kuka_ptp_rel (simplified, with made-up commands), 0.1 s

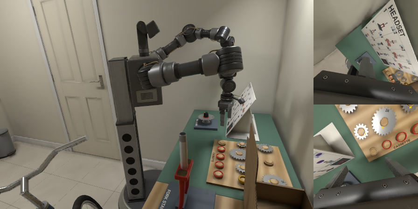R joints 104 30 -115 111 -69 5 29, 489 -225 916, 0 0 -100, -65 -76 0, 110. L joints 125 1 -132 62 -71 49 -16, 631 140 1124, 0 0 -100, 30 -95 0, 0. Torso joints 726. Base. Camera 79 -1183 1390, 2 94 -33, 100 -5 -8

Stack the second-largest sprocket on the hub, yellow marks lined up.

R: PTP_REL {A1 -0.47, A2 2.86, A3 -0.70, A4 -0.92, A5 0.09, A6 -0.54, A7 -2.07}
